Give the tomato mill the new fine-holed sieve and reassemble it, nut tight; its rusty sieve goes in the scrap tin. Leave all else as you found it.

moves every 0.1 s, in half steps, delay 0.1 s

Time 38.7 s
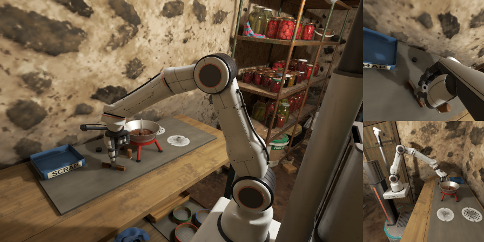C523 R434641471500600500477500597018t522547676i533585676m508587677r486561579l469560572e528525404

Rt499495501i500503501m500502501r500497508l501497507
R504490498501502502500t499495501i500505501m501504501r500499506l502496506
R504478498500502504500r500500504l501498507
R505456502500498513500t500497500r500500503l501499505
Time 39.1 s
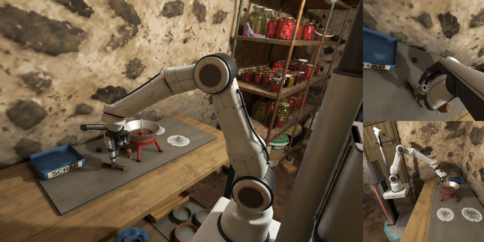C523 R435641471500600500477500597032t521540677i533592678m509593678r486557587l469556578e529524404

R511438508502496524500m500501500r500500503l500501504
R519424519503494530500r500500503l500500503
R528422531504490532500r500500503
R533428546507486530500r500500503
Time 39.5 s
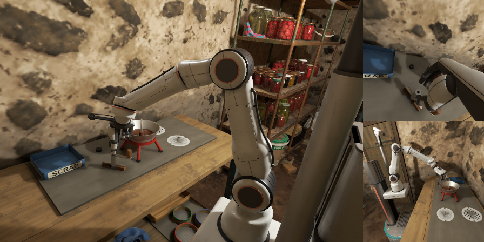C523 R436627474481598501474494596038t521537677i533596678m509596678r486557591l469556584e545518400

R541434560511482526500l501500500
R538448559512482514500
R530460552510486502500
R525468548507488496500
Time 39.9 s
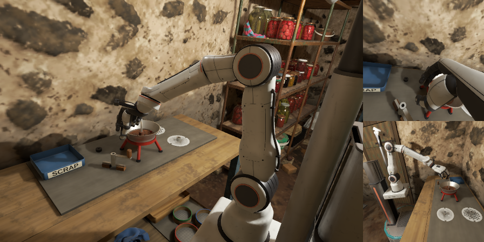C523 R442615485466594505465483592038t521537677i533596678m509596678r486557593l470555585e554516397

R523472547505488493500
R524474546505488488500
R523480542504488486500
R522482541504488486500
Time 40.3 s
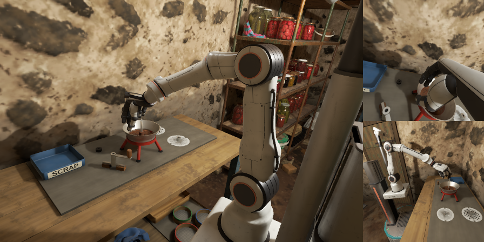C523 R447609495471596506455481588038t521537677i533596678m509596678r486557593l470555584e554516399

R523482547503488485500
R529480559500484479500
R533484566498482476500
R527488560498482476500
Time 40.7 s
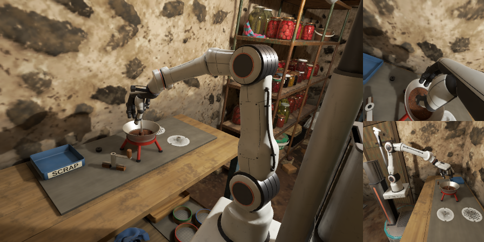C523 R453605505483598504445487582038t521537677i533596678m509596678r486557593l470555584e552517404

R521492543498486479500
R511498526496492484500
R507502512497498490500
hold
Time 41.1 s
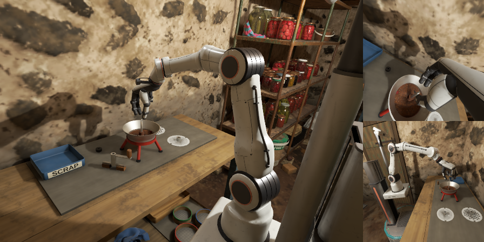C523 R458604515498600500435499576038t521537677i533596678m509596678r486557593l470555584e547520413

R502498499
hold
R502498499
hold
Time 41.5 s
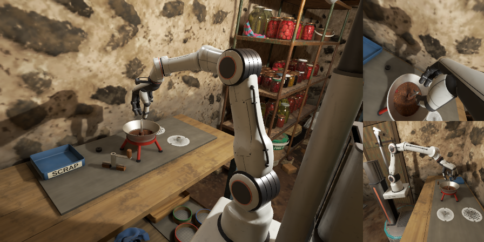C523 R459604516500600500435500576038t521537677i533596678m509596678r486557593l470555584e546521414

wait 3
R502512499t500501500i500501500
R501528497t500505499i500499500m500498499r500500499l500500499
R501550497t500501500m500499500r500500501l500500501
R501564497t500503500m500498500r499500500l500500499
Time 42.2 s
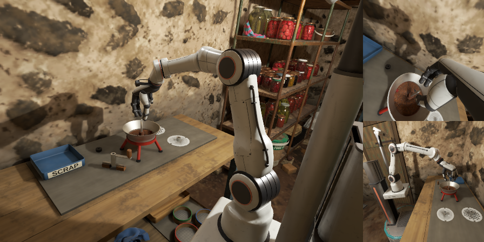C523 R459608516500600500435500576037t521538676i534596678m509596678r486557593l470555584e545521415

R503574496t501507498i500497499m500496499r500500497l500501497
R502566499t500499500i500499500m499500500r500500501l501500500
R502556499m500501501r500500501l500500501
R504544498t499498501i500500501m500499501
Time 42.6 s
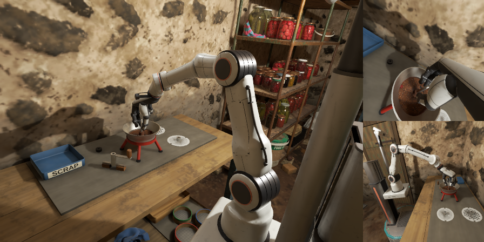C523 R458622516500600499435501576028t522543675i533594677m509592677r486557592l470556583e543523418

R503528496t500503500i500496500m500495500
R501516497t500504500m500494499
Rt500504500i500495500m500496500l501500500
R502500499i500496500
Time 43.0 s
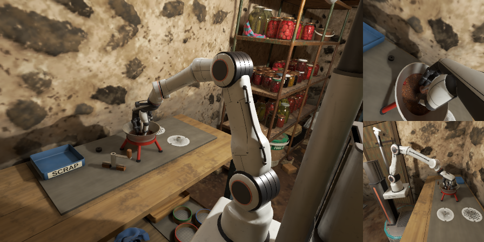C523 R458630516500600500435500576027t521542676i534591678m509589678r486557594l469556584e542524419

Ri500499500m500499500
Rt500505499i500499500m500497499r500500497l500500497
Rt501510497i499497499m500495498r500500496l501500496
Rt501511497i499496499m500495498r500500496
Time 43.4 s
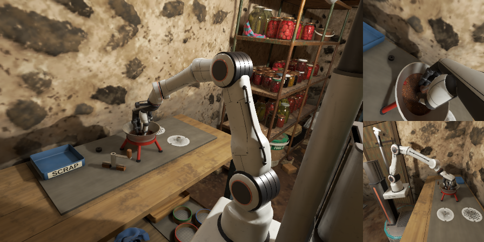C523 R459630516500600500435500576021t522545676i533588678m509587678r486557592l470556583e542524419

Ri499496499m500495499r500500496l501501496
Rt500510498i500497499m500494498r500500496
Rt500511497i500497499r500501496l501501497
Ri500497499m499493497r500501496l500501497
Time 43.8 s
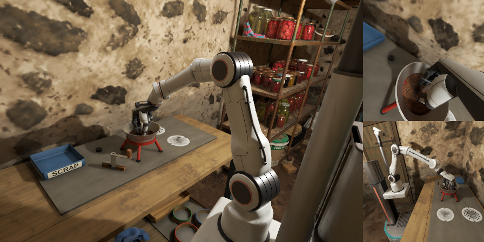C523 R459630516500600500435500576017t522547676i533585677m509586678r486557587l470557578e542524419

Rt500512497r500501496l500501497
Rr500501496l500501497
R502492499l500501497
R502480499r499502498
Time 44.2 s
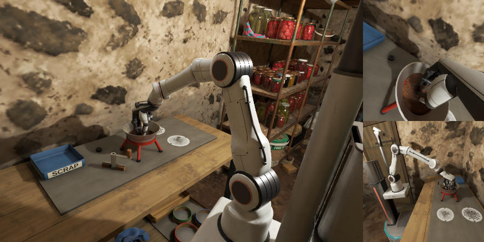C523 R459630516500600500435500576017t522547676i533585677m508586677r486558582l470558575e542524419

R502456499
R502430499
R500408500r500502498l500501499
R500398500
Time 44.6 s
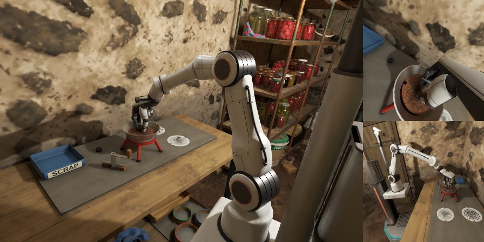C523 R459620516500600500435500576017t522547676i533585677m508586677r486560581l469559573e544522416

R493398495
R481410490500498500500
R462428480
R445450468499496498500
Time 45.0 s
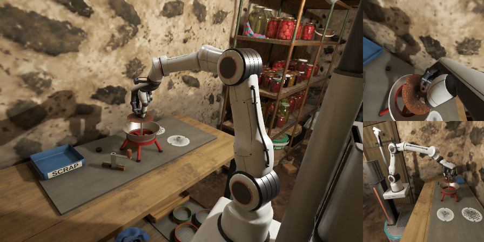C523 R457601515500600500435500576016t522548676i533585677m508586677r486561579l469560572e546521413

R429470461500494500500
R417484454500494500500
R411498452500494500500
R414512453500494500500
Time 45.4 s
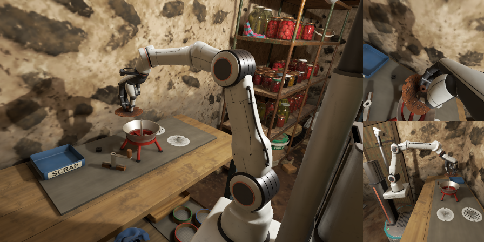C523 R439594506501600500432500573016t522548676i533585677m508586677r486561579l469560572e538523414

R415526455501494502500
R417538456501494502500
R423546457499494503500
R424550459499494503500
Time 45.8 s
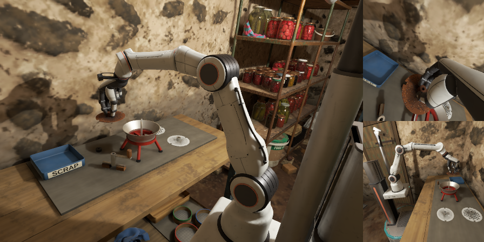C523 R422600497501600500429501571016t522548676i533585677m508586677r486561579l469560572e530527415

R424552459
R423554457501496502500
R421552458502494504500
R421552458500494504500
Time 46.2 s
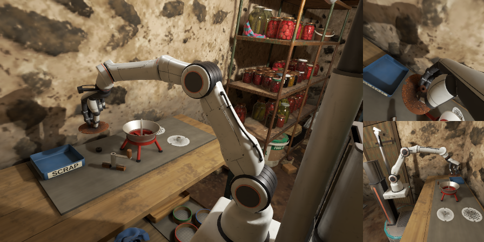C523 R402613487501600500426501568016t522548676i533585677m508586677r486561579l469560572e516536416

R424552459499494503500
R421554458501494502500
R425552461501494502500
R426552460501494502500
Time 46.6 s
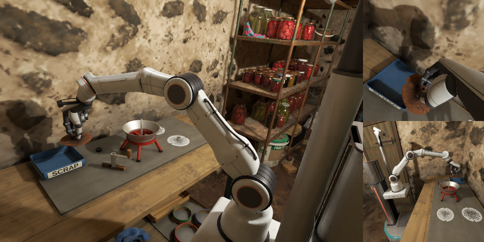C523 R385625478501600500423501564016t522548676i533585677m508586677r486561579l469560572e504547417

R437546468
R450536474500496504500
R466524484
R482516492
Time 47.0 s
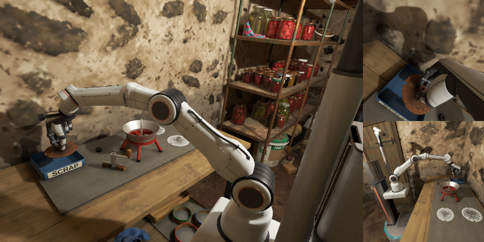C523 R373634472501600500421501562016t522548676i533585677m508586677r486561579l469560572e496557416

R495508498
hold
hold
R503496501
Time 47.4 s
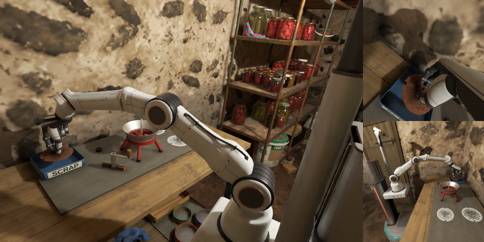C523 R370637471500600500421500561016t522548676i533585677m508586677r486561579l469560572e494559416

hold
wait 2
R504496503
hold
Rt499511496i499497499
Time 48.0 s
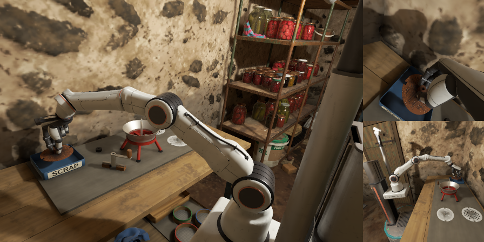C523 R370637471500600500421500561016t522548676i533585677m508586677r486561579l469560572e494559416

hold
hold
hold
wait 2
R504506498
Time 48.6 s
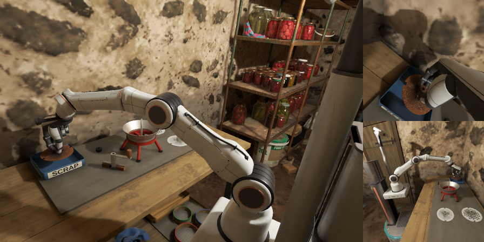C523 R370637471500600500421500562016t521548676i533585677m508586677r486561579l469560572e495559416

R504518498
R503536501
R501548502
R503550501
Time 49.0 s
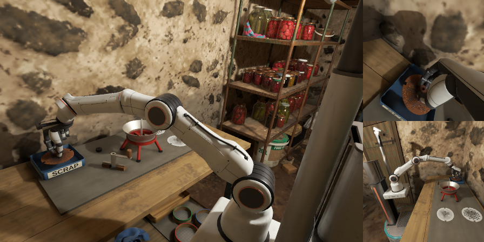C523 R370643471500600500421500561016t521548676i533585677m508586677r486561579l469560572e494560416

R504546500
R503528501
R502512499
R502502499
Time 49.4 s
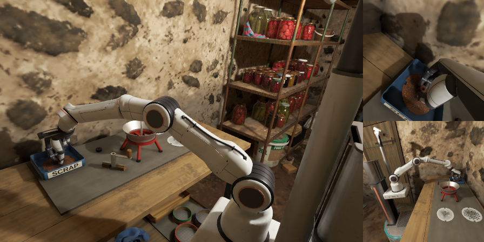C523 R370651471500600500421500561016t521547676i533584677m508586677r486561579l469560572e493563417

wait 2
Rt500505499i500499500m500496499
R503500501t500499500i500499500m500499500
Ri500501500m500501500
R504500500t500499500i500502500m500502500
Rt500499500i500503500m500503500
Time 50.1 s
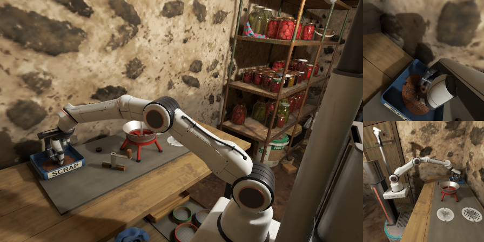C523 R370651471500600500421500562019t521546676i533585677m508587678r486561579l469560572e493563417

Rt500497500i500503500m500503500
Rt500491501i500507501m500508500r500498505l501498505
Rt500489501i500507501l500499505
R503498501t500489501i501506501r500497510l501497508
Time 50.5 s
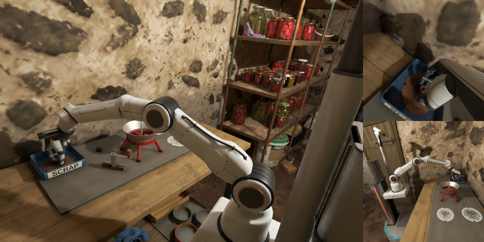C523 R370651471500600500421500562032t521540676i533592678m508595678r486559583l469558576e493563417

R503486501t500492500l500499505
R503472501t500494500i501502500m501500500r500500505l500500504
R507444505499500503500t500501500i500501500r500500503l500500502
R518426508497500506500t500504500r500500503l501500502
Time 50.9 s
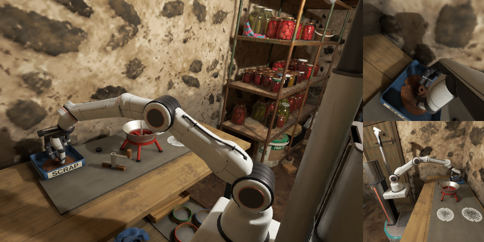C523 R370648471500600500421500562043t521532676i534595678m509596678r486558590l469557581e493562417

R538420520491500514500
R555428532486500521500r500499502l501499502
R565446540485502524500
R566462539487502523500r500500501
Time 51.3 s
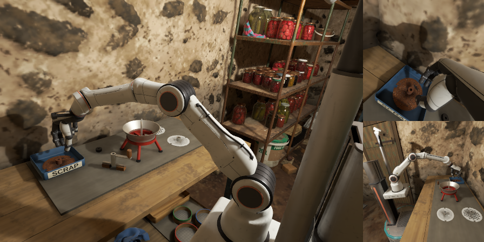C523 R378632476488599494422494562039t521536676i534596678m509596678r486557593l470556583e503549418

R568472539487504523500l500499501
R563474537489504522500
R558478533492502518500
R552480529491502516500
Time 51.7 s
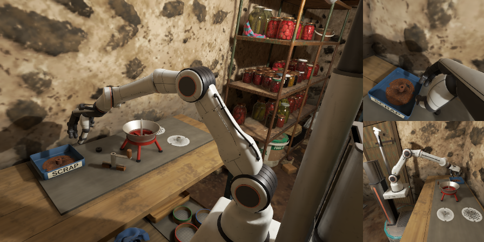C523 R392626484470594486425485564038t521536676i534596678m509596678r486557594l469555585e519535420

R552480529491502516500
R552480529493502517500
R552480529493502517500
R551480527493502517500
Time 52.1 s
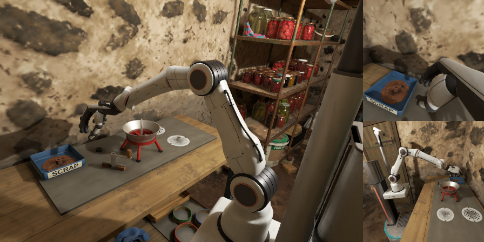C523 R401622489459590483428480566038t521536676i534596678m509596678r486557594l469555585e525532421

R557480531493502522500
R575472539494504526500
R590464550496504527500
R593460552500504518500
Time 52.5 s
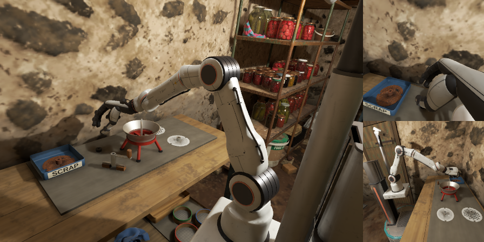C523 R415616497444580481434470569038t521536676i534596678m509596678r486557594l469555585e534528422

R593462552503506510500
R593460550505506504500
R593460550507506501500
R590458550507506501500
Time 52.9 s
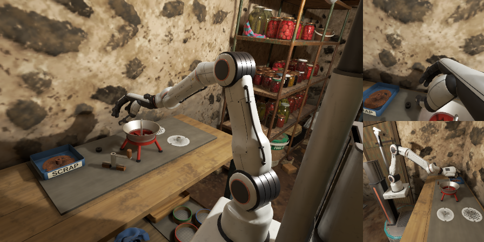C523 R437606510436576488441462571038t521536676i534596678m509596678r486557594l469555585e546523421

R592460549507506501500
R593460550508506498500
R590464550508504498500
R587474549509506500500
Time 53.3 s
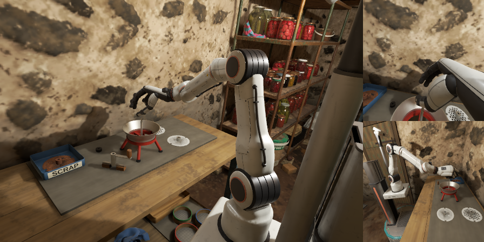C523 R454599520436576495444458572038t521536676i534596678m509596678r486557594l469555585e552521419

R583492546508506498500
R577518543506506494500
R574540542505506488500
R569560540504506478500
